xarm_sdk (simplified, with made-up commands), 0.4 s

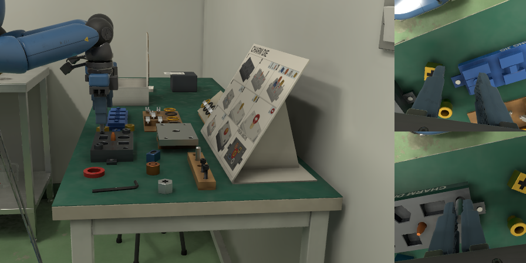R 386 26 71, 1 0 -100, -1 100 0, 10. L 378 171 78, 1 0 -100, 50 86 1, 41. Base. Camera 489 -1188 361, 12 96 -26, 99 -12 2
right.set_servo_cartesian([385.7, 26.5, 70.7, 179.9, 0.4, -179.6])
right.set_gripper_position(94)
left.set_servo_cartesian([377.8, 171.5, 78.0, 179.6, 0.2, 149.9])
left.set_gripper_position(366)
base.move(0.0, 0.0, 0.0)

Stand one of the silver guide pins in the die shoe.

right.set_servo_cartesian([385.9, 26.4, 55.7, 179.9, 0.3, -179.6])
right.set_gripper_position(3)
left.set_servo_cartesian([378.0, 171.4, 77.9, 179.6, 0.2, 149.9])
base.move(0.0, 0.1, 0.0)
